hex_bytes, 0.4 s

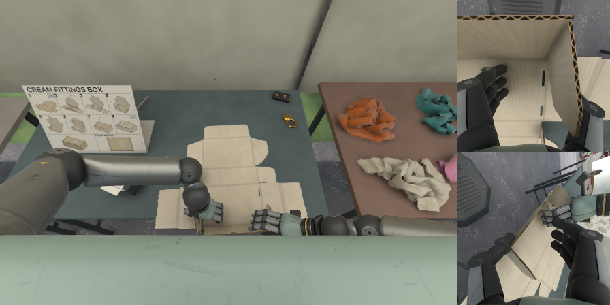R 106 720 122, -79 60 12, -54 -78 31, 63, tips 0 -42 145, 23 38 146, 0 38 146, -23 38 147. L -91 793 181, 1 100 0, -100 1 3, 93, tips 0 56 144, 23 -52 146, 0 -55 146, -23 -53 146. Base. Head 0 60. Camera 1612, 0 87 50, 100 0 0

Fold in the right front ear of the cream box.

69476D5B780D8857A98278007E880380081C80080081C80080081C800801804800800800800480800800800800800800800800800800800800800800800800800
